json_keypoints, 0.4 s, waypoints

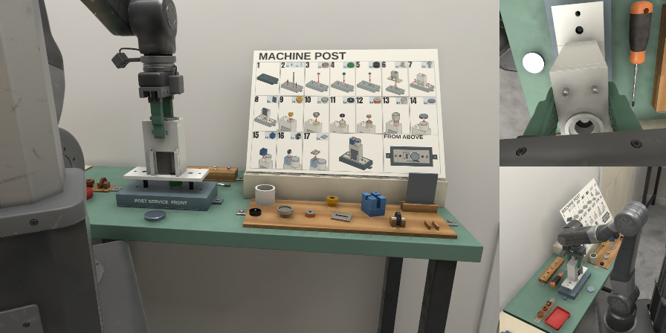R 275 -233 161, 0 0 -100, 85 -53 0, 44. Camera -490 -96 303, 88 -39 -28, -40 -91 -1
{"arm": {"points": [275.3, -232.9, 281.0, 247.7, -216.4, 161.1, 302.1, -250.0, 161.0]}}

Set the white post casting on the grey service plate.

{"arm": {"points": [275.6, -233.0, 274.8, 252.5, -219.2, 154.8, 298.2, -247.4, 154.8]}}
